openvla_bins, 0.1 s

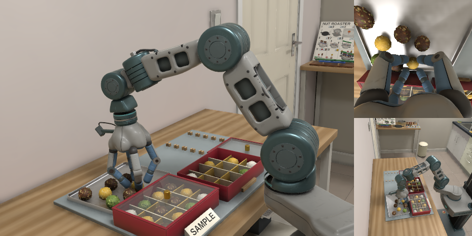R -107 164 1048, 14 96 25, 96 -20 21, 35, tips 0 -27 157, 26 0 157, 0 27 157, -27 0 157. Base. Camera 520, -5 -95 -30

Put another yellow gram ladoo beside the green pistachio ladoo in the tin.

128 130 129 128 128 128 55 128 128 128 128 128 128 128 128 128 128 128 128 128 128 128
